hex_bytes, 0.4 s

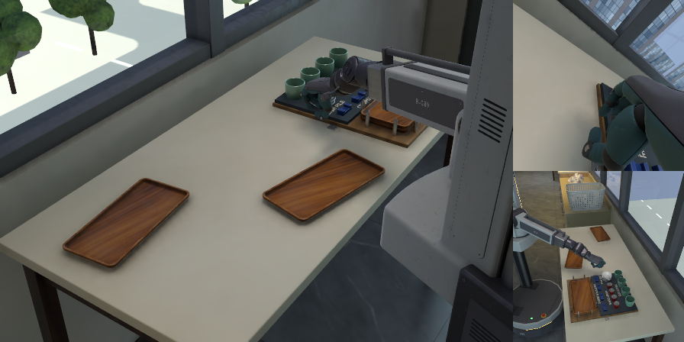R 138 886 1598, -12 98 17, -58 -20 79, 5, tips 18 30 104, 18 65 105, 6 36 87, -8 31 79, -18 32 70. Base. Camera 1755, -1 56 83, 100 2 0

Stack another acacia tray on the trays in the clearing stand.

8157F487A7F67F6810F11800800800800800800800800800800800800800800800800800800
